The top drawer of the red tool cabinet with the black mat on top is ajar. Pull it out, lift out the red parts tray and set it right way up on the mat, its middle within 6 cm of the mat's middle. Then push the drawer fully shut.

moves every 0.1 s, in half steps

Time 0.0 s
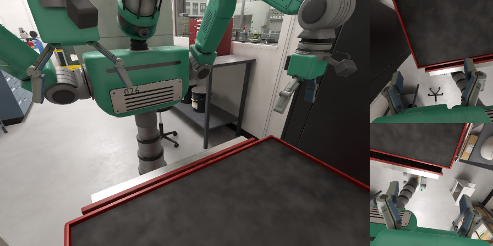C529 R458525323500600500414500449116e375476342 L573548358500600500414500449116e539467432

R500496504 L500498504
B497497504
B491491515
R496498504 B482481530
B473471544
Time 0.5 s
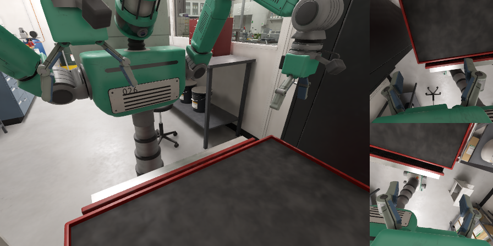C529 R460525326499600500417499444116e374476340 L572549368499600500417499444116e534467438

B466463555
B462457564
L490494495 B459453570
B458453572
B459455570
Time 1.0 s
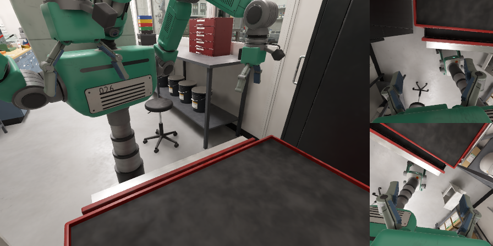C529 R454525335500600500434500425116e369476329 L553548403500600500434500425116e501467461

B461458566
B466463558
B473470547
B480479533
B489489518
